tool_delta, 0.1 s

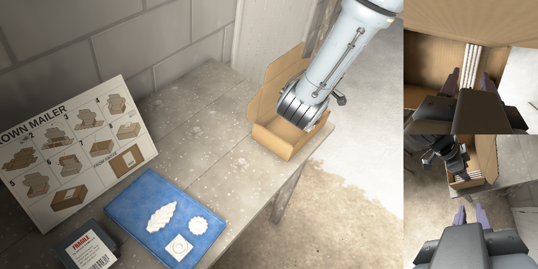R 522 642 983, -39 83 -39, -71 0 71, 26. L 398 790 848, -15 98 15, 69 0 72, 52. Base. Camera 1630, 2 74 67, 100 -3 0

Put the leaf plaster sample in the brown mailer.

R500500500 L511488449500500500500 B500500500
